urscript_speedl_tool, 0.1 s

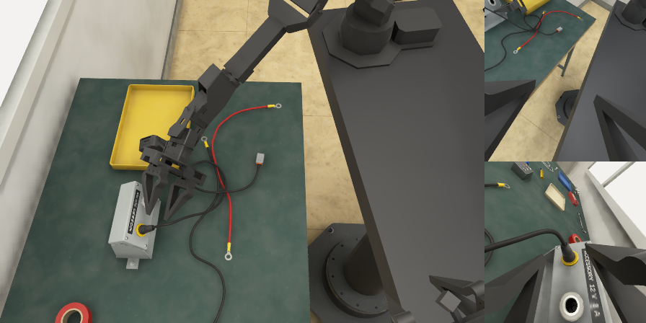R -177 685 279, -36 31 -88, -51 -86 -9, 46. L 214 529 95, -23 73 65, 94 0 34, 66. Camera 786, -2 87 49, 100 2 0

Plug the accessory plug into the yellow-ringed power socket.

speedl(in_tool([0.026, 0.037, -0.149, -0.02, -0.03, 0.03]), a=5) # right
rq_move(78) # right
speedl(in_tool([0.000, 0.000, 0.000, 0.00, 0.00, 0.00]), a=5) # left
rq_move(0) # left
